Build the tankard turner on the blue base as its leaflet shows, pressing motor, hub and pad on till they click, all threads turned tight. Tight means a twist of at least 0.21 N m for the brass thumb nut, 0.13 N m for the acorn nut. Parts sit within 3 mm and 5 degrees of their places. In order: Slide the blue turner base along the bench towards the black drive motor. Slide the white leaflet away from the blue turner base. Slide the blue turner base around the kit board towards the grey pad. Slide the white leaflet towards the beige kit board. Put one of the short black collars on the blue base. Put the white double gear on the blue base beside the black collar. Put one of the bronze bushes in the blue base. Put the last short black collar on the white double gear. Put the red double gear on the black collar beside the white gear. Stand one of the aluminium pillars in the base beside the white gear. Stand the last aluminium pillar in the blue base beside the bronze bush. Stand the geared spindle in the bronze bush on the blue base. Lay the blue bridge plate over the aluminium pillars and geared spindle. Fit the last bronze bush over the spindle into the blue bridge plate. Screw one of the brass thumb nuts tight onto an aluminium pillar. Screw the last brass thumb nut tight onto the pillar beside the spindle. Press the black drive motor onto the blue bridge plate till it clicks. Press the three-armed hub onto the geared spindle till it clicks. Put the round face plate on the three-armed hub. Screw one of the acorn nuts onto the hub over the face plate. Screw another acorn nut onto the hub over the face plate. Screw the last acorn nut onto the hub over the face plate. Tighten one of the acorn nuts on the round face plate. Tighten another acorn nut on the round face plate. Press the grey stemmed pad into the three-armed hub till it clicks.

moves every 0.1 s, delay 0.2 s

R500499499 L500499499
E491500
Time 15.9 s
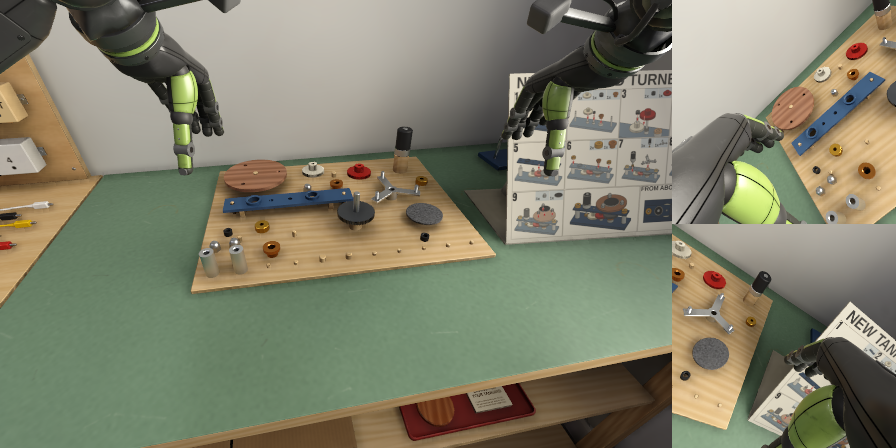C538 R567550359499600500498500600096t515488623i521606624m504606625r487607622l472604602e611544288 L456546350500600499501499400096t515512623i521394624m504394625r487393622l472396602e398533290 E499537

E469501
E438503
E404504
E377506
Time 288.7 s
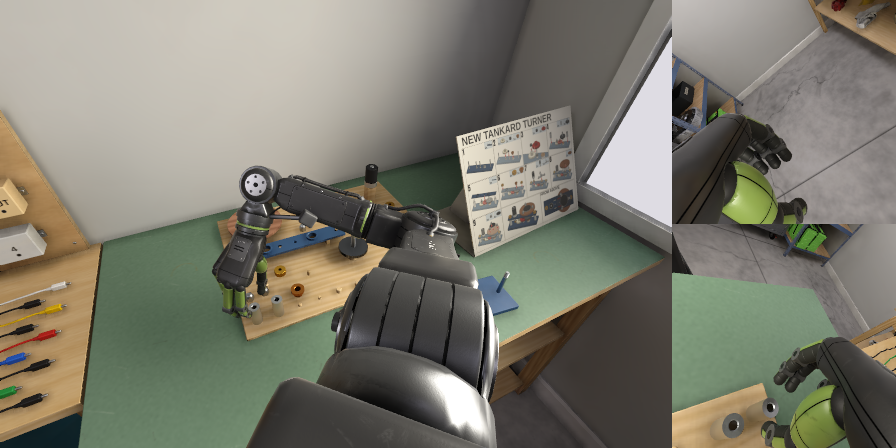C541 R459631347500600500459500409039t515520624i524573625m507574625r490540566l479539559e535594349 L409580120500600500590500543041t515481624i521425625m504425625r487425621l472424609e480582103 E430540

R499507500t500503500
R499514501499500499500t500509499i499496499m500496499r500500499l500501499
R499515501t500503500i500498500m500499500r500499500l500501500
R499512500t500508498i500495499m500496499r500500499l500500499
R500507500t500501500i501500500m500499500r500500501l501500501
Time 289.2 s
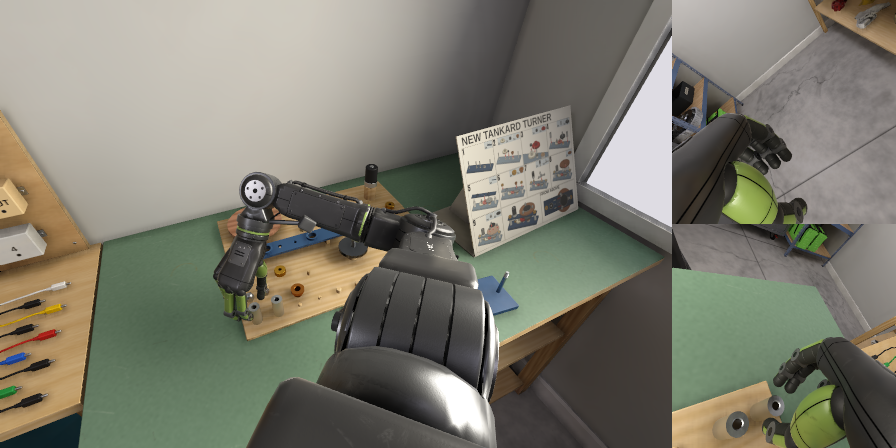C541 R459636347501600499459500409030t515526624i523570625m507571625r490540565l478539559e535596348 L409580120500600500590500543041t515481624i521425625m504425625r487425621l472424609e480582103 E430540

Rt500508498i500497499m500496499r500501499l501500499
Rt500499500i500500501m499500500r500500501l500500501
Rt500496501i500501501m500500501
hold
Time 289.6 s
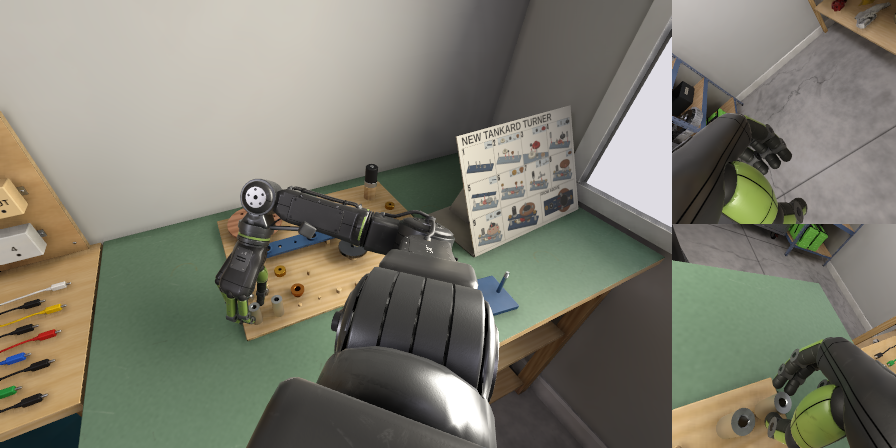C541 R459638347501600500459500409022t515531623i524568625m506568624r490541565l479539559e535596348 L409580120500600500590500543041t515481624i521425625m504425625r487425621l472424609e480582103 E430540

Rt500501501i500495500m500496501
Rm500495500
Rt500505500i500494500m500494500
Rt500504500i500494500m500494500
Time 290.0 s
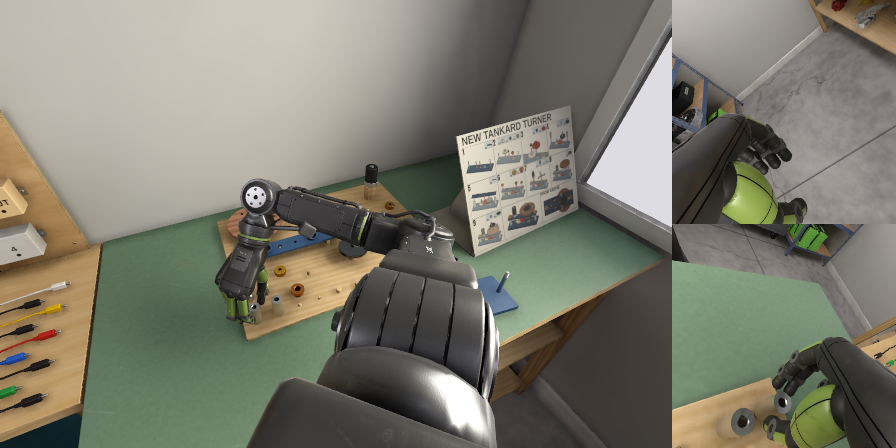C541 R459638347501600500459500409023t515528624i524565626m506566626r490540566l478539560e535596348 L409580120500600500590500543041t515481624i521425625m504425625r487425621l472424609e480582103 E430540

Rt500504500i500494500m500495500
Rt500499500i500494500m500494500
Rt500503499i499498499m500498499
Rt501511497i499496498m500496498r500500498l501500498
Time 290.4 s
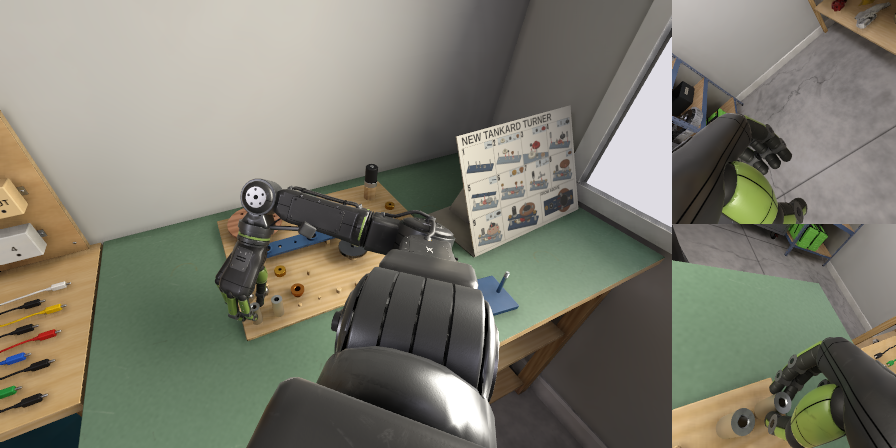C541 R459637347501600500459500409016t515529625i524560626m506561626r490540566l478539560e535596348 L409580120500600500590500543041t515481624i521425625m504425625r487425621l472424609e480582103 E430540

Rt501518494i498494497m500495496r500500497
Rt501519494i499493497m499493496l501500497
Ri498491497r500500497l501500497
Rm499492497r500500497
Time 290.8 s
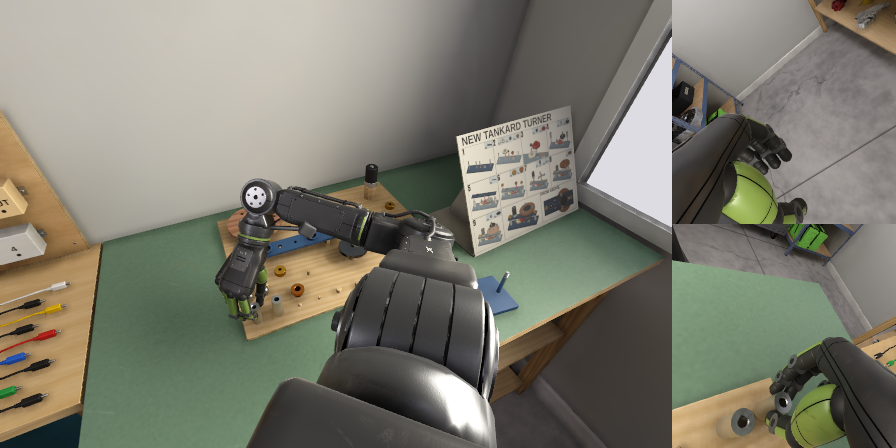C541 R459638347501600500459500409014t515532624i524560625m506561625r490540564l479539558e535596348 L409580120500600500590500543041t515481624i521425625m504425625r487425621l472424609e480582103 E430540

Rt502516495r500500497l500500498
Rr500500497l500500498
hold
R500496500r500501497l500501498
